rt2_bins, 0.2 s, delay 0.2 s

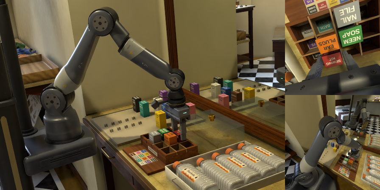R 429 -299 75, 0 0 -100, 7 100 0, 52. Base. Camera -308 -1479 700, 43 85 -31, 87 -48 -10

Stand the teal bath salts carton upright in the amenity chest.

0 128 128 138 128 128 128 132 128 128 128
